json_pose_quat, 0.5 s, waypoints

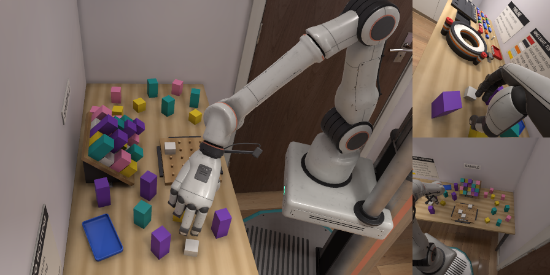R 438 332 72, 11 0 -99, 9 100 1, 46, tips 21 33 176, 34 100 178, 9 100 178, -14 57 94, -30 55 84. Base. Camera 381 932 892, 8 -75 -66, -97 -20 12
{"arm": {"position": [0.438, 0.332, 0.072], "rotation": [0.056, 0.045, 0.997, 0.003], "gripper": 0.046, "thumb": [0.021, 0.033, 0.176], "index": [0.034, 0.100, 0.178], "middle": [0.009, 0.100, 0.178], "ring": [-0.014, 0.057, 0.094], "little": [-0.030, 0.055, 0.084]}, "base": [0.000, 0.000, 0.000]}

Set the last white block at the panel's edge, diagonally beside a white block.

{"arm": {"position": [0.428, 0.383, 0.054], "rotation": [0.086, -0.063, 0.994, 0.018], "gripper": 0.047, "thumb": [0.022, 0.032, 0.177], "little": [-0.030, 0.056, 0.084]}}
